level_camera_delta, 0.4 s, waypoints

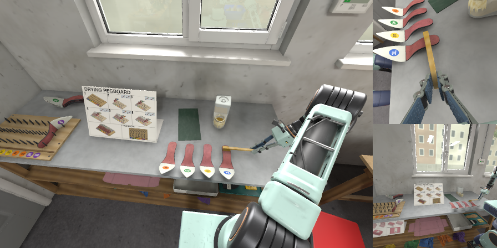R 372 712 439, -65 75 -6, 12 19 97, 13. Base. Head 6 49. Camera 757, 0 75 66, 100 0 0

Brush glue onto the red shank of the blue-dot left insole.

R504508530498501499496 B500500500 E499500
